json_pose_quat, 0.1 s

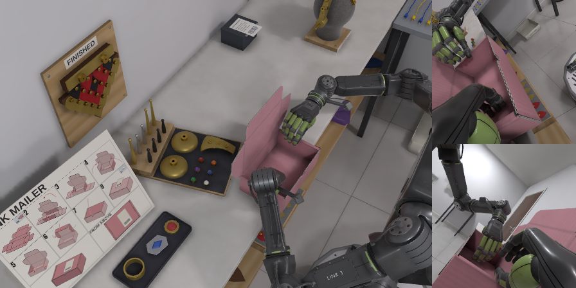R 444 -80 93, 5 70 -71, 3 71 70, 19, tips 16 35 122, 21 70 126, 4 70 125, -13 71 122, -27 72 109. L 430 105 20, 10 7 -99, -4 100 7, 58, tips 14 -10 124, 19 -84 125, 4 -82 125, -12 -78 122, -27 -80 109. Base. Camera 147 877 1262, 34 -54 -77, -85 -53 0
{"right": {"position": [0.444, -0.080, 0.093], "rotation": [0.016, 0.023, 0.925, 0.380], "gripper": 0.019, "thumb": [0.016, 0.035, 0.122], "index": [0.021, 0.070, 0.126], "middle": [0.004, 0.070, 0.125], "ring": [-0.013, 0.071, 0.122], "little": [-0.027, 0.072, 0.109]}, "left": {"position": [0.430, 0.105, 0.020], "rotation": [0.050, -0.020, 0.998, 0.034], "gripper": 0.058, "thumb": [0.014, -0.010, 0.124], "index": [0.019, -0.084, 0.125], "middle": [0.004, -0.082, 0.125], "ring": [-0.012, -0.078, 0.122], "little": [-0.027, -0.080, 0.109]}, "base": [0.000, 0.000, 0.000]}

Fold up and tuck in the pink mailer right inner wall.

{"right": {"position": [0.441, -0.079, 0.083], "rotation": [0.009, 0.025, 0.924, 0.381], "gripper": 0.066, "thumb": [0.018, -0.010, 0.122], "index": [0.021, 0.072, 0.126], "middle": [0.004, 0.072, 0.125], "ring": [-0.013, 0.073, 0.122], "little": [-0.027, 0.074, 0.109]}, "left": {"position": [0.428, 0.108, 0.009], "rotation": [0.044, -0.017, 0.998, 0.051], "gripper": 0.056, "thumb": [0.015, -0.012, 0.124], "index": [0.021, -0.083, 0.125], "middle": [0.004, -0.083, 0.125], "ring": [-0.012, -0.077, 0.122]}}
